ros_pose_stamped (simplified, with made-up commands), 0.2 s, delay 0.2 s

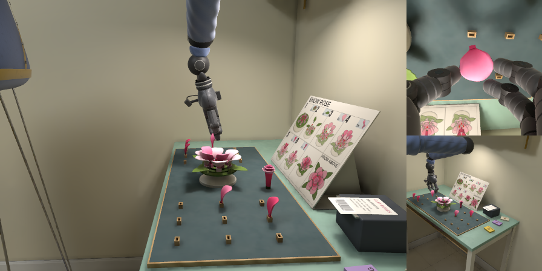R 786 55 937, 26 5 -96, 24 96 12, 34, tips 0 -29 177, 15 33 178, -15 23 177. Base. Camera 435 -926 1174, 28 93 -23, 96 -29 -2
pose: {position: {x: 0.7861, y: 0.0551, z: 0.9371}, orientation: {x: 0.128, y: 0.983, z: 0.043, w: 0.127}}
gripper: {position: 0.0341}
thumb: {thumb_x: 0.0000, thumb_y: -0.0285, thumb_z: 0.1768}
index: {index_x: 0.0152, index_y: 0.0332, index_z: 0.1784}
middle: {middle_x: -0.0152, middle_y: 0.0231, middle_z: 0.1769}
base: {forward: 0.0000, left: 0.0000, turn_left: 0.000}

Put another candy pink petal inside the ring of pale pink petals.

pose: {position: {x: 0.7832, y: 0.0412, z: 0.9879}, orientation: {x: -0.014, y: 0.992, z: 0.057, w: 0.109}}
gripper: {position: 0.0195}
thumb: {thumb_x: 0.0000, thumb_y: -0.0217, thumb_z: 0.1752}
index: {index_x: 0.0152, index_y: 0.0234, index_z: 0.1760}
middle: {middle_x: -0.0152, middle_y: 0.0229, middle_z: 0.1769}
